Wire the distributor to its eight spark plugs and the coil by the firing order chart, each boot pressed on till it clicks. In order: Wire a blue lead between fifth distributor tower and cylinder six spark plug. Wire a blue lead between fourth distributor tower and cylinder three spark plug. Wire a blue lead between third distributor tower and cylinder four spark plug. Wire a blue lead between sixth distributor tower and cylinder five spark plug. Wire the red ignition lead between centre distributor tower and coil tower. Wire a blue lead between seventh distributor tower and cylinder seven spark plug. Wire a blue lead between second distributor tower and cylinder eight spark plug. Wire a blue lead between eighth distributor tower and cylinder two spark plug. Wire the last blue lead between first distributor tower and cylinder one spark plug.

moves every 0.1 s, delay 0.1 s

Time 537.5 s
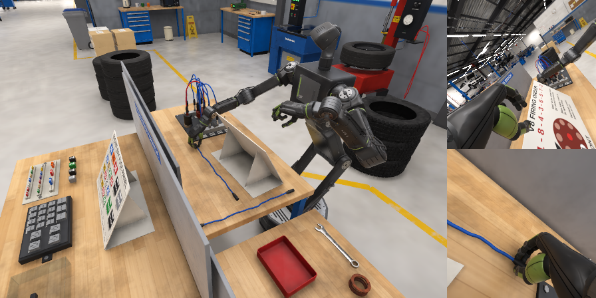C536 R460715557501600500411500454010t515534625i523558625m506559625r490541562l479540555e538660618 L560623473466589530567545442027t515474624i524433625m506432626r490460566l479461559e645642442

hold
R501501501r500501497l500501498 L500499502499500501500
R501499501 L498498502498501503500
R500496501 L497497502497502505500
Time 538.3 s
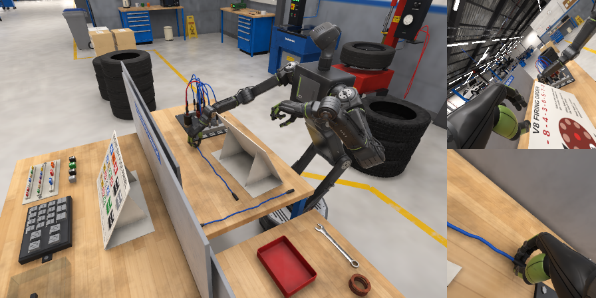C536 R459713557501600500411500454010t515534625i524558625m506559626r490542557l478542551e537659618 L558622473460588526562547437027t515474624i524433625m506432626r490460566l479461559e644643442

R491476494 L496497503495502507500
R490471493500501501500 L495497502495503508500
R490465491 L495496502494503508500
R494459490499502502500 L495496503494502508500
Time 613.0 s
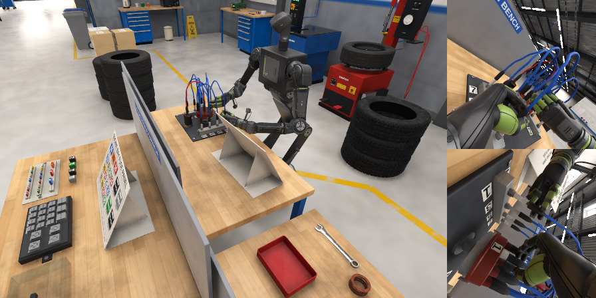C536 R479681632401512493507499400018t515530624i524563625m507563625r490540566l479539559e535690732 L503684610471504596595510528008t516465624i524443625m506442625r490457556l478458551e615690576

L501499501
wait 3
Lt501481493
Lt500487496i498505498m500506497r500501502l500500501
Lt499497499i499499500m500500499r500501504l501502505
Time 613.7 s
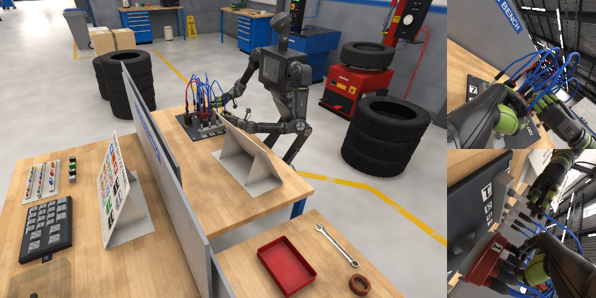C536 R479681632401512493507499400018t515530624i524563625m507563625r490540566l479539559e535690732 L503684610471504596595510528008t516465624i524443625m506442626r490457556l478458551e615689576

Lt499503500i500495500m500496500r500502509
Lt499504500i500495500m500496500r500501505l501502506
Lt499504500i500496500
Lt499502500i500498500r500500502
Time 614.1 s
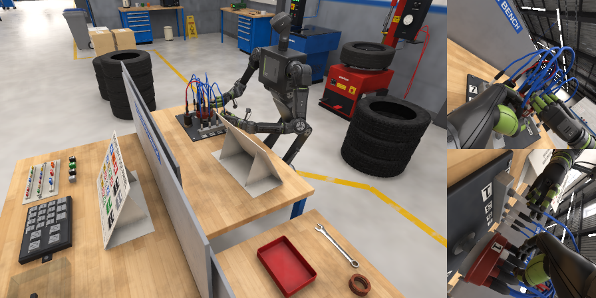C536 R479681632401512493507499400018t515530624i524563625m507563625r490540566l479539559e535690732 L503684610471504596595510528016t516468624i524438625m507438625r490459563l479461558e615689576

Ll500500502
Lr500500502l500500501
hold
Lr500501501
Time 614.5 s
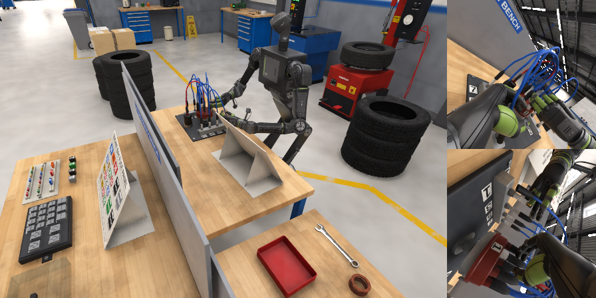C536 R479681632401512493507499400018t515530624i524563625m507563625r490540566l479539559e535690732 L503684610471504596595510528018t515470624i524437625m507437626r490459565l478461560e615690576

L501500500
L501502498
L502501497
L502499498
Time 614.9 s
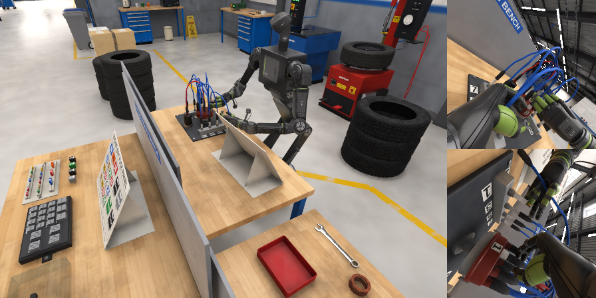C536 R479681632401512493507499400018t515530624i524563625m507563625r490540566l479539559e535690732 L503685609471504596595510529018t515470624i524437625m507437626r490460566l478461560e615690576

hold
hold
hold
hold
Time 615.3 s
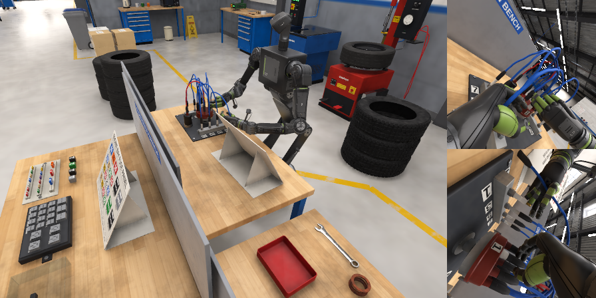C536 R479681632401512493507499400018t515530624i524563625m507563625r490540566l479539559e535690732 L503684609471504596595510529018t515470624i524437625m507437626r490460566l478461560e615690576

hold
hold
hold
hold
L504499494500497498500t500509500i500491500m500491500
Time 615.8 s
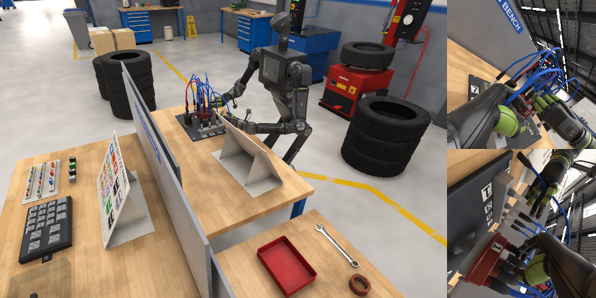C536 R479681632401512493507499400018t515530624i524563625m507563625r490540566l479539559e535690732 L503684609471504596595510528018t515470624i524437625m507437626r490460566l478461560e615690576

L508499486500493496500
L512500480499490494500
L515500477498488493500
L517502475498487494500
